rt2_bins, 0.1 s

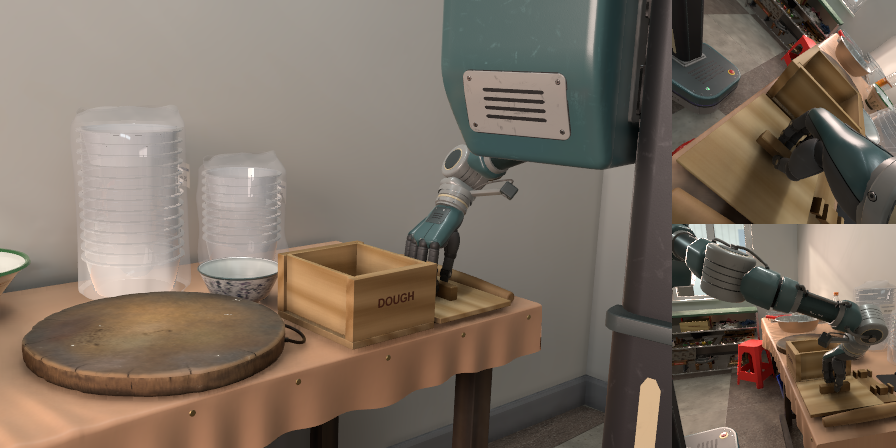R 479 -422 39, -1 -1 -100, -3 100 -1, 13, tips 16 32 124, 20 62 125, 4 59 125, -13 55 121, -28 57 109. Base. Camera -353 757 446, 66 -72 -21, -73 -68 2

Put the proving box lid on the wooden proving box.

0 128 128 133 128 128 128 254 128 128 128 128 128 128 128 128 128 128 128 128 128 128 128 128 128 128
